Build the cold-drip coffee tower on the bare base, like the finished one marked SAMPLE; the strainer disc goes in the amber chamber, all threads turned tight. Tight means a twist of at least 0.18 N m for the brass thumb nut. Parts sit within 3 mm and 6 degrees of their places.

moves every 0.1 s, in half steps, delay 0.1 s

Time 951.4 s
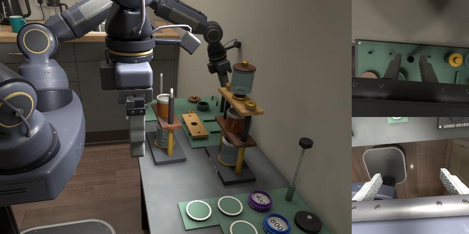C528 R486560346500600500523500403110e416479318 L554599502533594507522500402034e462512495

hold
hold
L499498498
hold
L499498498
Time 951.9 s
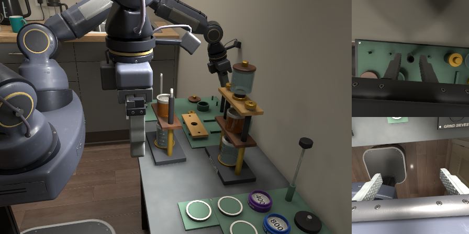C528 R486560346500600500523500403110e416479318 L554599501533594507521500402034e462512495

hold
hold
L498514499
L498530499
L496542499
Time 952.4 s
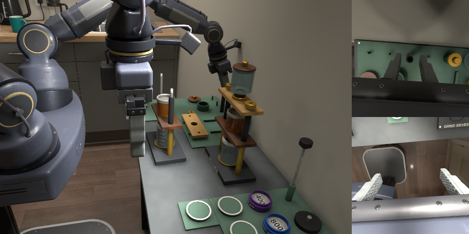C528 R486560346500600500523500403110e416479318 L554601501533594507521500402034e463514494

L498542499
L498540499
L499534502
L498522501
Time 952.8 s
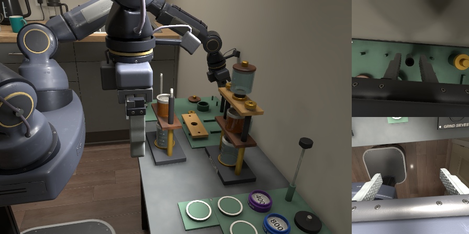C528 R486560346500600500523500403110e416479318 L554610501533594507521500402034e465518495

hold
hold
L498498499500500500466
L498498499
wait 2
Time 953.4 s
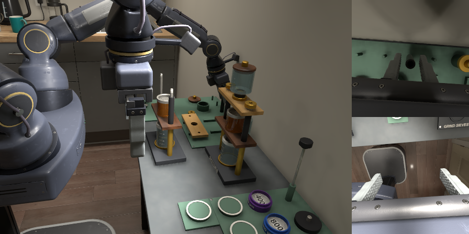C528 R486560346500600500523500403110e416479318 L554612501533594507522500402034e465518495

hold
hold
hold
hold
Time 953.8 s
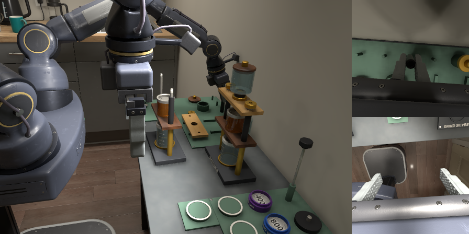C528 R486560346500600500523500403110e416479318 L554612501533594507521500402015e465518495

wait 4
L498498501
hold
hold
hold
L498474499
L498448499
L493432494
L485432487
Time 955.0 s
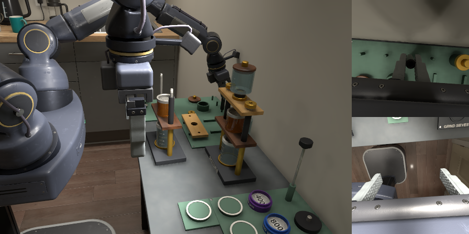C528 R486560346500600500523500403110e416479318 L554605501533594507522500402015e463514494

L471424477
L458418465e456434494
L446418454
L440424448
